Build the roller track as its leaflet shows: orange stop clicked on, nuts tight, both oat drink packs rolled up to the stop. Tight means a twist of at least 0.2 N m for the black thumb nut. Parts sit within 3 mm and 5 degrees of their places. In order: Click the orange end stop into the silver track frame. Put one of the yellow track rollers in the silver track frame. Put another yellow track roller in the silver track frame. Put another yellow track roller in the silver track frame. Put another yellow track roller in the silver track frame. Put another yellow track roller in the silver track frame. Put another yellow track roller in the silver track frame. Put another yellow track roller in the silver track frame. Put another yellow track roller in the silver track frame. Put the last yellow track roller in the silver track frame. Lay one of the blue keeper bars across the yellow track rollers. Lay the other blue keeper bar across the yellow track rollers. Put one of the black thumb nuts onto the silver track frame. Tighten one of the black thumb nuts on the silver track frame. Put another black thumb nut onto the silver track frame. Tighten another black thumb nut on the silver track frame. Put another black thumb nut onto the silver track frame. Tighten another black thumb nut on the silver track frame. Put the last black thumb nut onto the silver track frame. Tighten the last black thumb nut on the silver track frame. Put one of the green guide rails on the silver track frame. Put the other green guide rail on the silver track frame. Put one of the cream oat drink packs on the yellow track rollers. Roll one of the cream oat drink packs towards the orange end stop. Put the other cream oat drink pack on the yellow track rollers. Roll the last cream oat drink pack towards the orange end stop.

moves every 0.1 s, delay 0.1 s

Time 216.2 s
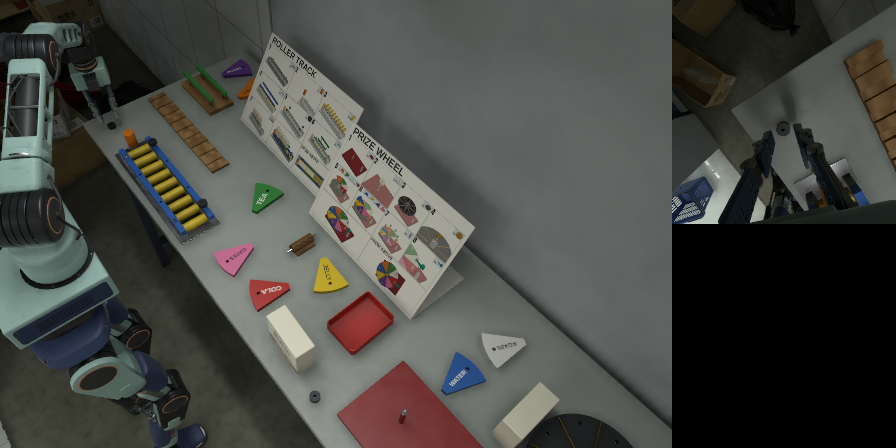C554 R323791568500600499592500538034e338680491

R500500500
hold
hold
hold
R500508499
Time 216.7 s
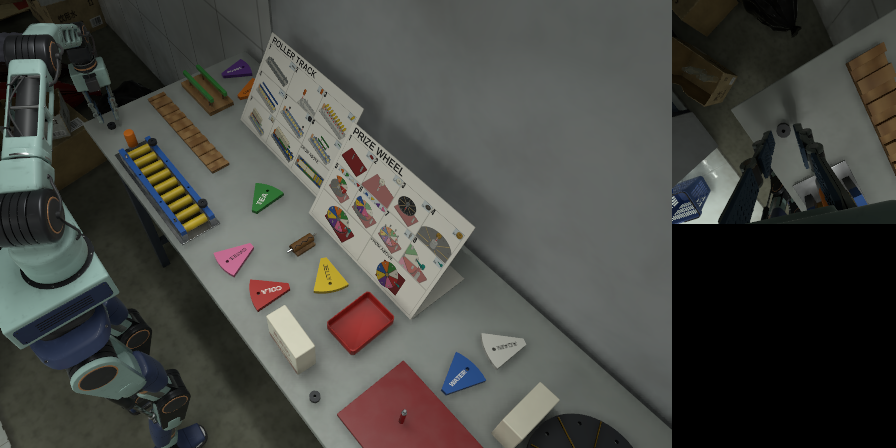C554 R323791568500600500592500538034e338680491

R500517499500501500500
R500520499
R500516500
R500510500
hold
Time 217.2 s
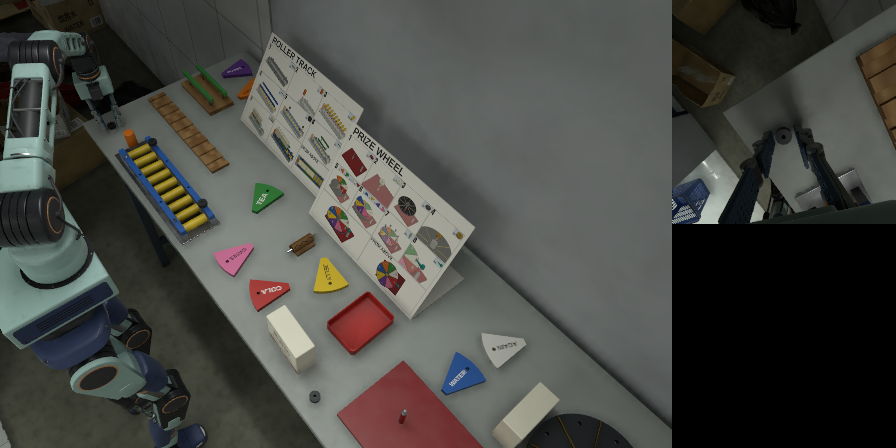C554 R323799567500600500593500538034e338685492

hold
R500500499500500500482
hold
R500500500
hold
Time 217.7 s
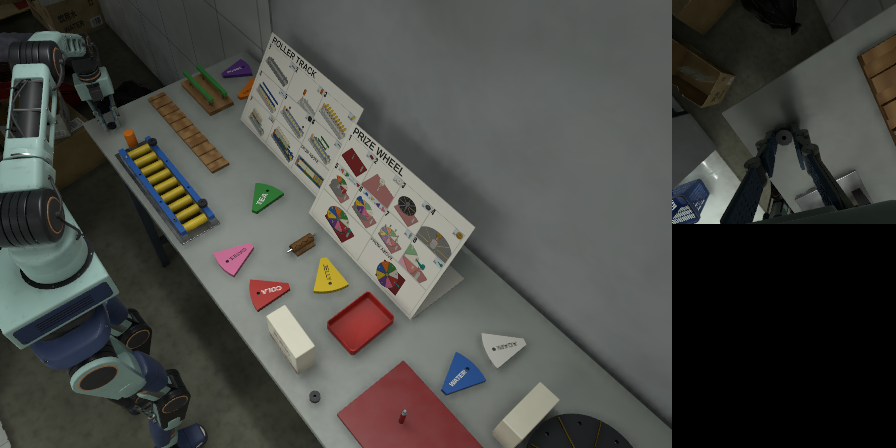C554 R323799567500600500593500538025e338685492

hold
hold
hold
hold
R501486499500498500500
R502473496500493500500
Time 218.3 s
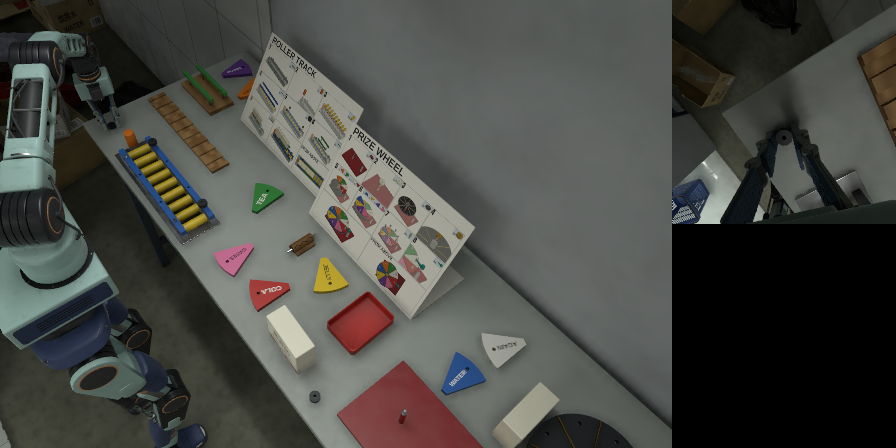C554 R323797567500600500592500539025e338683492

R506468489500479500500
R510474481500463500500
R513479477500452500500
R515481473499444500500
R516483472499442499500
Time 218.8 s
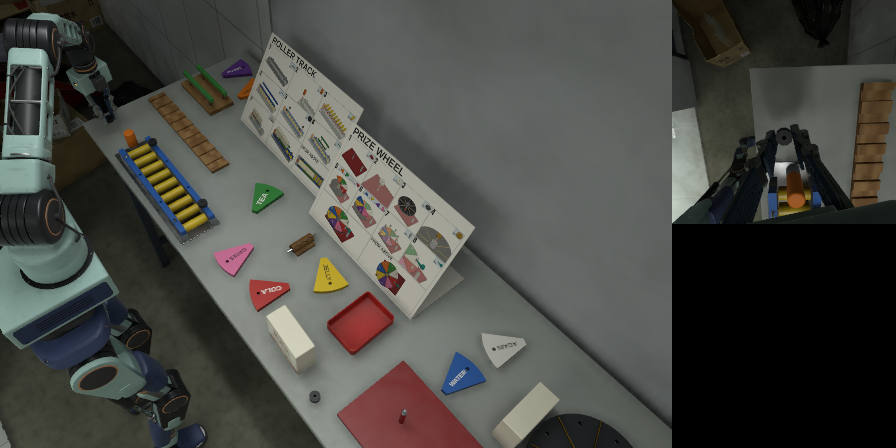C554 R328783557500600501544499590025e348665485

R516483472499442499500e525474483
R516484471499442499500e525477483
R516486471499441499500e527480483
R516492472498442499500e528485485
R516498472498441499500e529490487
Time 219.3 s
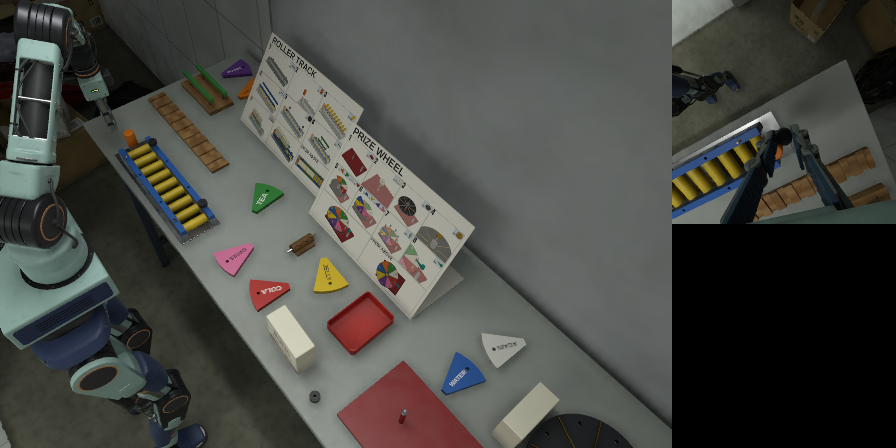C554 R337776541500600501440500580025e362652475

R516502472499442500500e529493487
R517504471499441500500e529495487
R516506472499443500500
R513509477499450500500
R510512483499464500500
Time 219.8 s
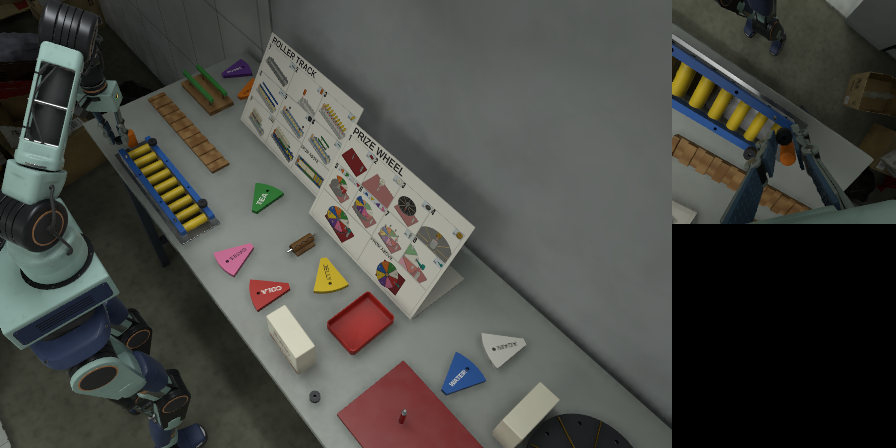C554 R345778527500600501401500487025e377649468

R506512490499478500500
R503507495499489500500
hold
hold
hold
R499506500
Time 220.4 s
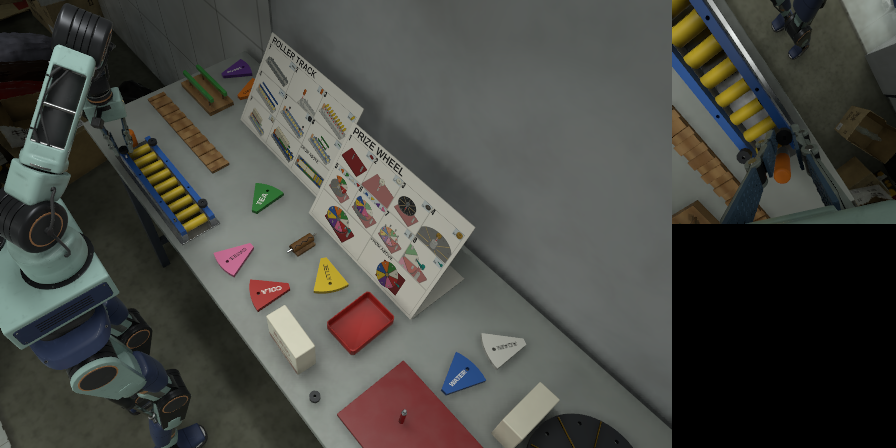C554 R347781524500600500406500467025e380651468

R499511500
R500511500
R501509500
hold
R500502500
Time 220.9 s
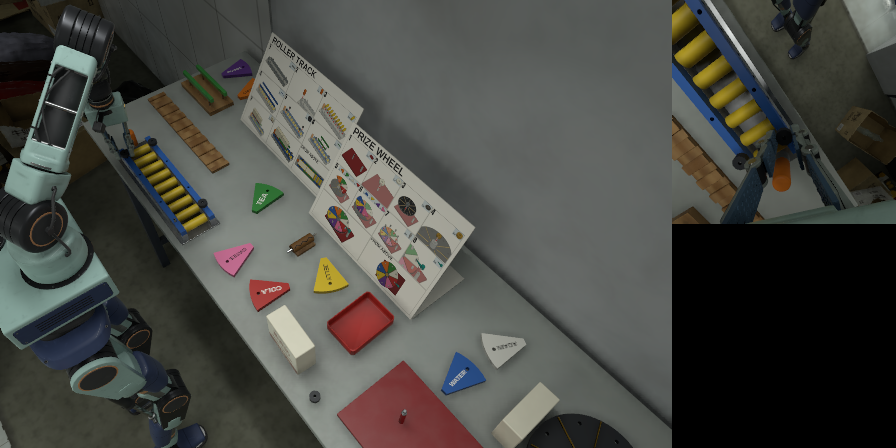C554 R347786524499600500406499467025e380653470

hold
hold
R500501499501524500500
R500501499501549500500
R500501499500560500500
R500501500500561500500
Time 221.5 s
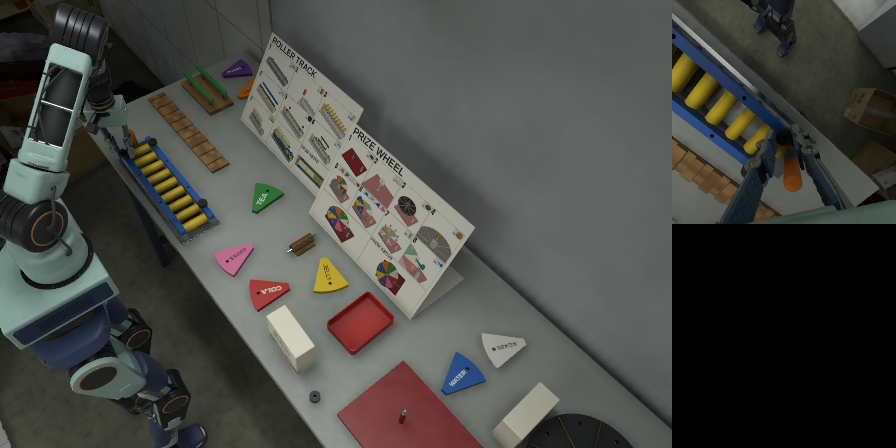C554 R347786524499600501401499512025e374650470

R500501500500560500500e473491501
R500501500500561500500
R499501500500559500500
R500501500500560500500
R500501500501560500500
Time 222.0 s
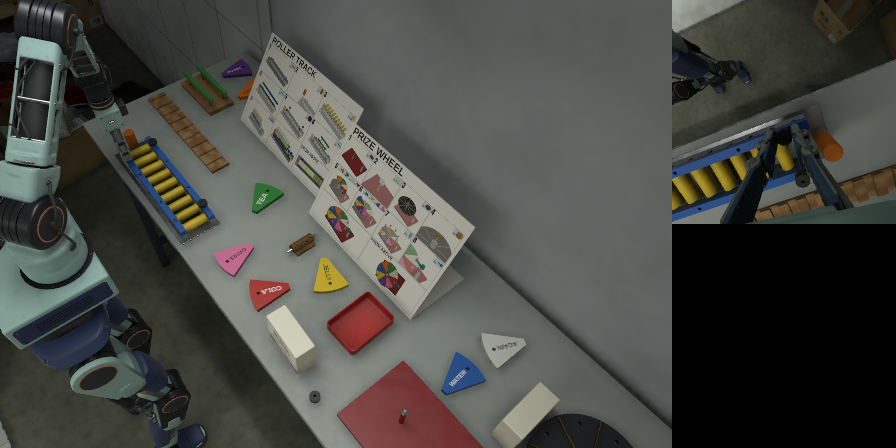C554 R347786524500600500468500595025e361647471

R500501500501560500500
R500501500501559501500
R500501501501559501500
R500501501500559500500
R500501501500560500500e474500500
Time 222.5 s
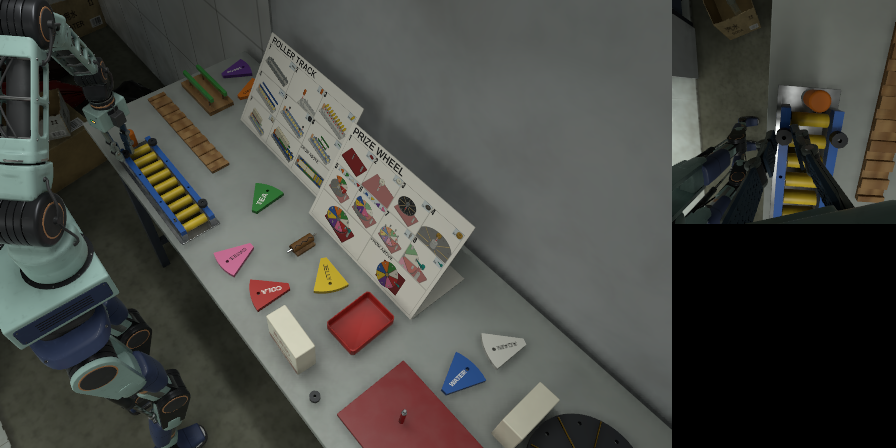C554 R347786524500600500572500570025e351645470

R500501501500560500500
R500501501500559500500
R500501501500559500500
R500501500500560501500
R500501500500559501500
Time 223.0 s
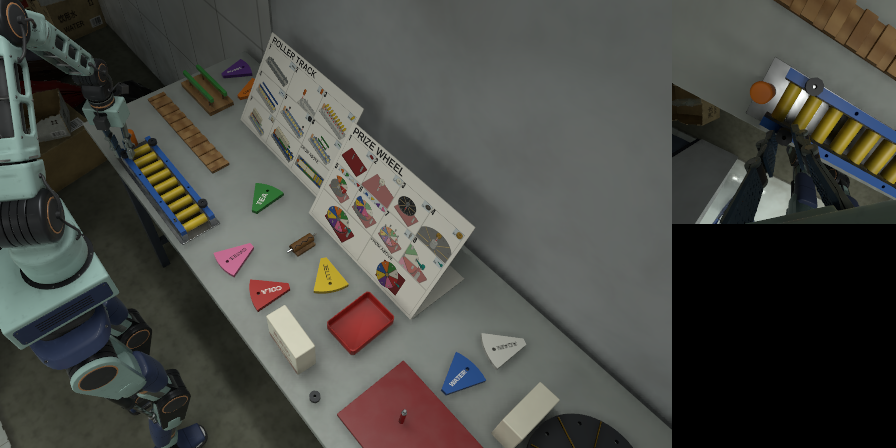C554 R347786524500600500594500466025e339646470

R500501500500559501500
R500501500500560500500
R500501500500560500500e475507499
R500501500500559500500
R500501500500559500500
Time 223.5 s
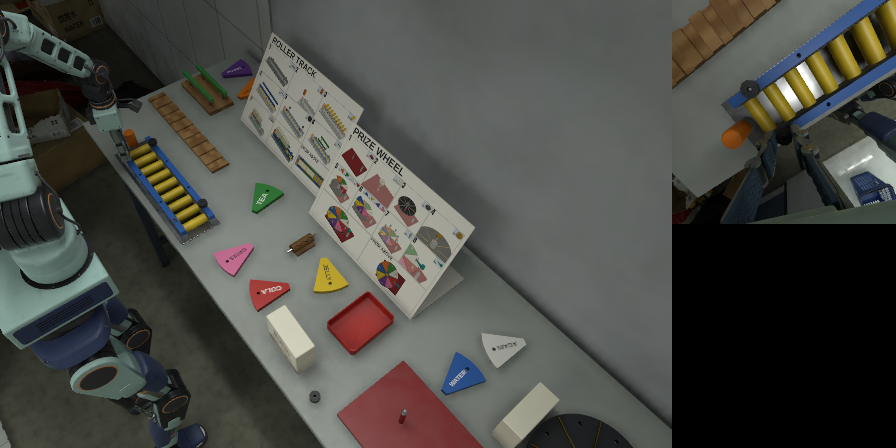C554 R347786524500600500511500401025e327649470

R500501500500560500500
R500501500500560500500
R500501500500559500500
R500501500500560500500e476513499
R500501500499560501500
